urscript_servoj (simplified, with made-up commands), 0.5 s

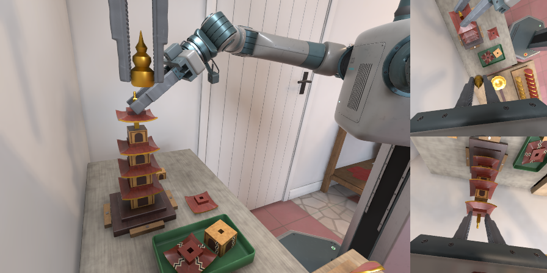R joints 98 -7 -92 84 54 -58 64, 665 318 290, 58 51 -64, -66 75 0, 37. L joints -30 123 38 94 118 -91 142, 543 487 377, 0 1 -100, -88 -47 0, 26. Torso joints 620. Base. Camera 403 718 396, 22 -91 -35, -96 -26 6
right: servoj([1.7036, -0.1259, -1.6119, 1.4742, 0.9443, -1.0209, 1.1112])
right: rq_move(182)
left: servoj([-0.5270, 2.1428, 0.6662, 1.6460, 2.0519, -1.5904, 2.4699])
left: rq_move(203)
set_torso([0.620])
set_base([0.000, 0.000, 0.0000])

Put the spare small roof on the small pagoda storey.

right: servoj([1.6747, -0.1270, -1.6360, 1.4788, 0.9082, -1.0082, 1.1323])
right: rq_move(255)
left: servoj([-0.5253, 2.1439, 0.6669, 1.6440, 2.0537, -1.5933, 2.4692])
left: rq_move(254)
set_torso([0.619])
set_base([0.000, 0.000, 0.0001])
